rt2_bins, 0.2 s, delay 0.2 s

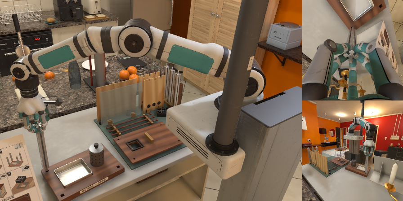R 508 571 264, -1 0 -100, -10 100 0, 17, tips 0 -21 147, 16 -5 146, 8 12 145, -8 12 145, -17 -6 146. Base. Camera -428 679 935, 70 -47 -53, -53 -84 5

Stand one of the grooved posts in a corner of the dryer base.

0 128 127 124 128 128 128 252 128 128 128 128 128 128 128 128 128 128 128 128 128 128 128 128 128 128
